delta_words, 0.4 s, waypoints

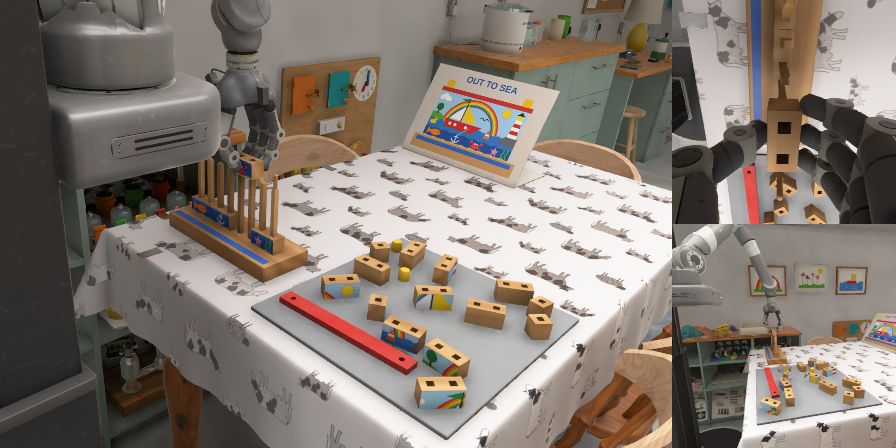R -146 406 1134, 4 100 2, 69 -4 73, 26, tips 0 -26 176, 30 23 178, 0 23 178, -30 23 178. Base. Camera 612, 3 43 90, 100 -8 0

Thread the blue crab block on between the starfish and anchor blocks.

R down 48 tipaway 0 close 15t500509498i500495499m500496499r500495499 B500500500
